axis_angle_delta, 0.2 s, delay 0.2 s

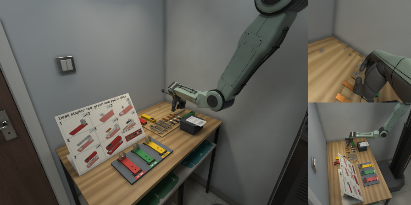R 623 -236 834, 16 3 -99, 9 -100 -1, 11, tips 22 35 129, 24 78 130, 7 52 89, -13 48 80. Base. Camera -30 630 1383, 66 -63 -41, -70 -71 -2

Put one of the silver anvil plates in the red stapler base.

position: 0.5 -2.1 -2.1; rotation: -0.06 -0.06 -1.00 7.7; gripper: 1.1; thumb: 0.0 -0.1 0.0; index: 0.0 0.0 0.0; middle: 0.0 0.0 0.0; ring: 0.0 0.0 0.0
base: 0.0 0.0 0.0
